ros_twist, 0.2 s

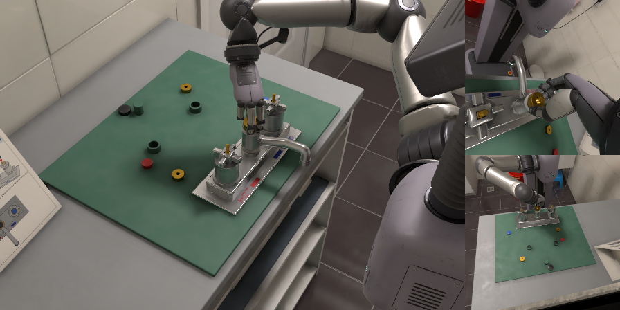R 398 -196 120, 0 -1 -100, -50 87 -1, 25, tips 12 20 104, 21 57 106, 4 58 106, -8 34 49. Camera 148 544 815, 26 -66 -71, -93 -37 1

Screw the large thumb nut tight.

twist: {linear: {x: 0.001, y: -0.005, z: 0.000}, angular: {x: 0.00, y: -0.04, z: -1.95}}
gripper: {position: 0.010}
thumb: {thumb_x: 0.003, thumb_y: -0.016, thumb_z: 0.010}
index: {index_x: 0.002, index_y: 0.006, index_z: 0.000}
middle: {middle_x: 0.001, middle_y: 0.013, middle_z: 0.006}
ring: {ring_x: 0.000, ring_y: 0.005, ring_z: -0.003}
